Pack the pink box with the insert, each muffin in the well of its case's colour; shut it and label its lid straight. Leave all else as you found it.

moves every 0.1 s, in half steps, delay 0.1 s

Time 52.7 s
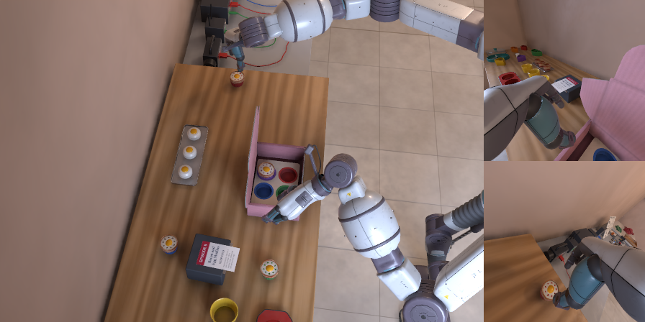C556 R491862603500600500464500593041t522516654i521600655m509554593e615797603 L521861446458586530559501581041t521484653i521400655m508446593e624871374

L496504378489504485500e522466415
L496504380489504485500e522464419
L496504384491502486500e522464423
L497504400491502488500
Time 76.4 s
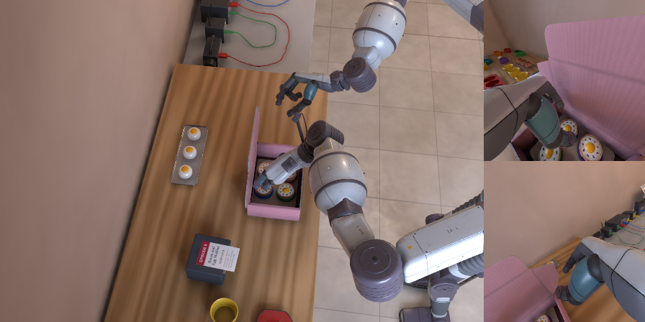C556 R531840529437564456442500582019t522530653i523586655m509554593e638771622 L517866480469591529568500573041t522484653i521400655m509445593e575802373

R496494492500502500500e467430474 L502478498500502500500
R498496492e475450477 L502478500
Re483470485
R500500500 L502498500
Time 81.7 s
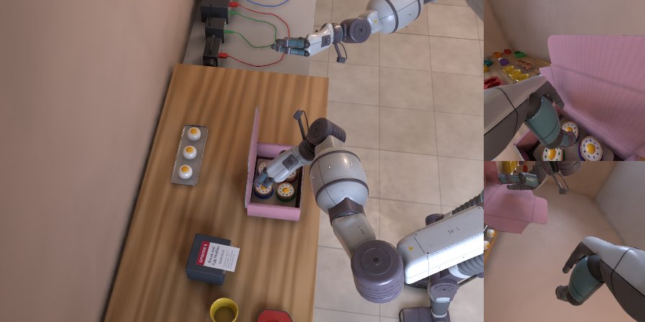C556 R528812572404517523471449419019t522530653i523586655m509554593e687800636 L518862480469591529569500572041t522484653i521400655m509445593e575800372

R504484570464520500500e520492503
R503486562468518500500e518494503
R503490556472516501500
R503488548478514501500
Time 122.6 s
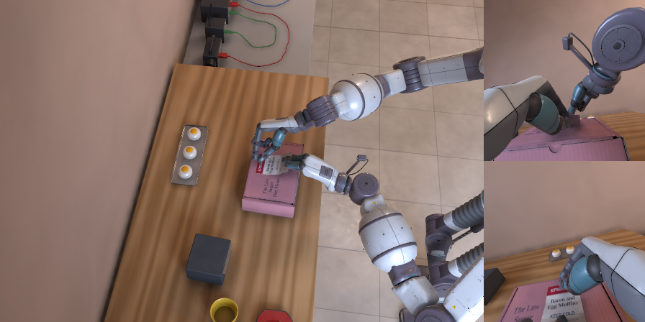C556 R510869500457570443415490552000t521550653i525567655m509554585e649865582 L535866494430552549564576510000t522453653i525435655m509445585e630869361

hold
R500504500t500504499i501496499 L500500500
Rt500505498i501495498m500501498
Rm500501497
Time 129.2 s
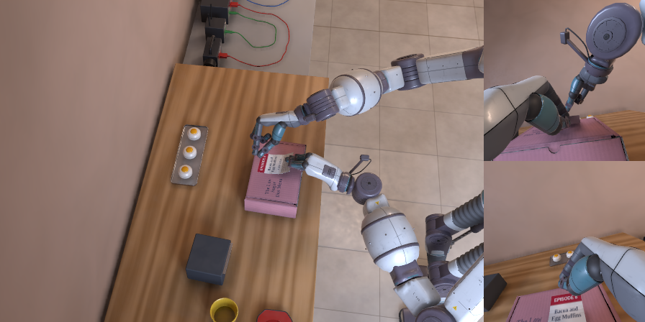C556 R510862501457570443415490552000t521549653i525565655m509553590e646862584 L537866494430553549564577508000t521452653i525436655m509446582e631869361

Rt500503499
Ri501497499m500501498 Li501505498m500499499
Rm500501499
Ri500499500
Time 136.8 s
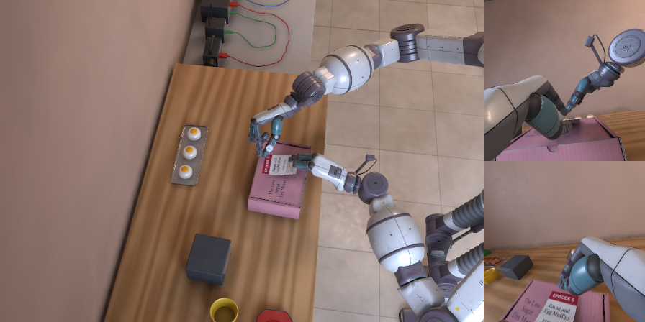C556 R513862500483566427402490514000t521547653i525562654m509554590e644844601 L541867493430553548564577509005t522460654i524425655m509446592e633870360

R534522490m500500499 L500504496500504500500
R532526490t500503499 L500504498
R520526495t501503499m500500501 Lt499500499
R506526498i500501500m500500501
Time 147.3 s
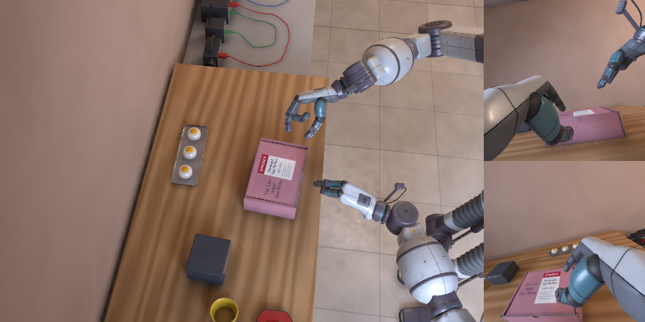C556 R542849518460568439414496552026t521526653i522590655m509554593e671849610 L561869468432553550564577507023t521473653i522412655m509446592e649856332

R506468574502550492500 L490450424e509428433
R505478556502538494500i500499500 L492456428e511428435
R502482534502524496500 L491456434e509430443
R501494516502512498500 L493470450
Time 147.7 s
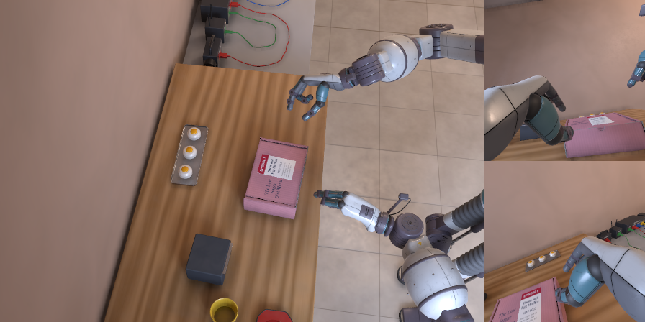C556 R543844530448570450430499571025t521527653i522589655m509554593e671850609 L560861455432553550564577507023t521473653i522412655m509446592e651845322

R500500506502506498500 L494480468
L497490486
R498500500
hold
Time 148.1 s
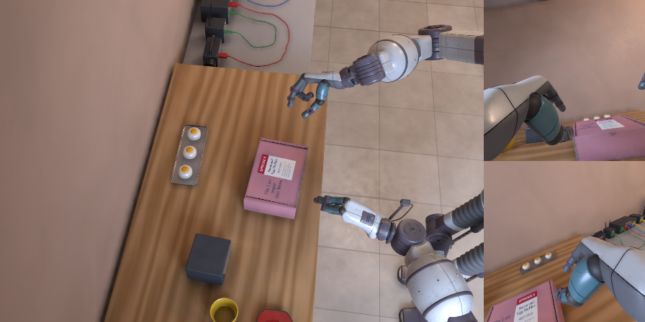C556 R543844531447570453433500574024t521527653i522589655m509554593e670851608 L559857449431553550564577507023t521473653i522412655m509446592e652837316

hold
hold
hold
hold
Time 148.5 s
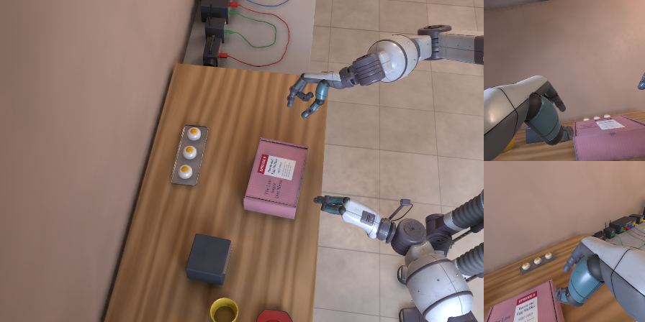C556 R542844531447571453433500574024t521527653i522589655m509554593e670851608 L559857450431553550564577507023t521473653i522412655m509446592e652837316

hold
hold
hold
hold
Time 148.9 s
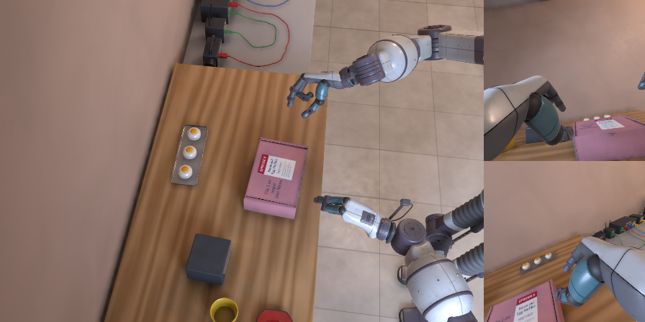C556 R542844531447571453433500574024t521527653i522589655m509554593e670851608 L559857450431553550564577507023t521473653i522412655m509446592e652837316

done
